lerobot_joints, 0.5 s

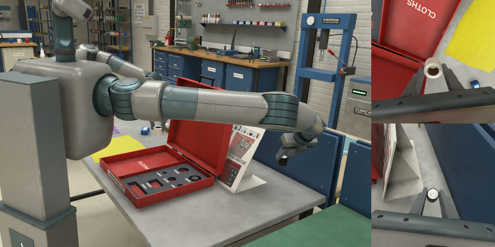R joints 103 81 -124 78 -42 45 -68, 616 -607 970, 50 43 -75, 65 -76 0, 35. L joints 98 18 -110 97 -96 70 -94, 647 39 970, 21 2 -98, -8 100 0, 53. Torso joints 761. Base. Camera -688 -849 1513, 84 46 -31, 49 -87 2
{"right_j1.pos": 102.7, "right_j2.pos": 80.6, "right_j3.pos": -123.8, "right_j4.pos": 77.9, "right_j5.pos": -42.4, "right_j6.pos": 45.4, "right_j7.pos": -67.7, "right_grip.pos": 27, "left_j1.pos": 98.4, "left_j2.pos": 17.9, "left_j3.pos": -110.1, "left_j4.pos": 96.9, "left_j5.pos": -96.5, "left_j6.pos": 70.3, "left_j7.pos": -94.4, "left_grip.pos": 41, "t1.pos": 761.4, "forward.pos": 0.0, "left.pos": 0.0, "turn_left.pos": 0.0}

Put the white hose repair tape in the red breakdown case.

{"right_j1.pos": 103.1, "right_j2.pos": 80.7, "right_j3.pos": -123.7, "right_j4.pos": 77.9, "right_j5.pos": -42.8, "right_j6.pos": 46.0, "right_j7.pos": -67.5, "right_grip.pos": 24, "left_j1.pos": 98.6, "left_j2.pos": 6.5, "left_j3.pos": -108.2, "left_j4.pos": 106.2, "left_j5.pos": -98.9, "left_j6.pos": 71.2, "left_j7.pos": -86.8, "left_grip.pos": 38, "t1.pos": 762.6, "forward.pos": 0.0, "left.pos": 0.1, "turn_left.pos": 0.0}
